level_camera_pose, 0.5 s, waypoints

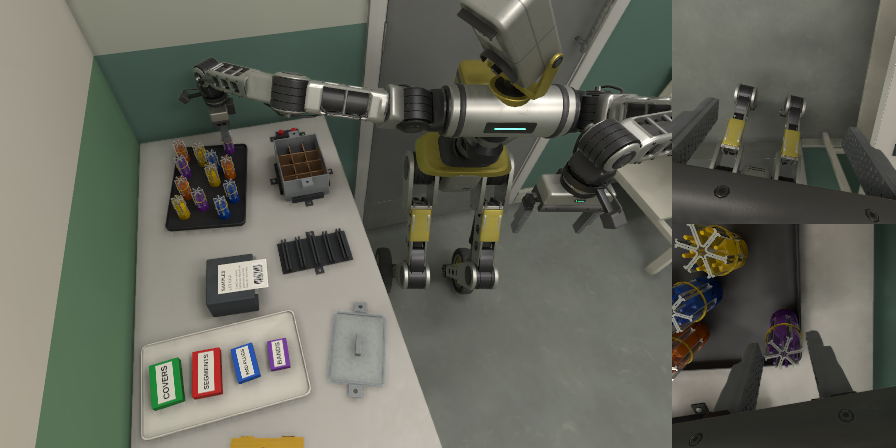R -321 857 940, 0 100 0, -27 0 96, 39. L 412 634 451, 0 100 0, -100 0 0, 110. Base. Camera 934, 1 81 58, 100 -1 0
R420714485500600500473500596039 L603659363500600500400500500110 B500500500

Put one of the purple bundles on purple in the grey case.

R420714485500600500473500596027
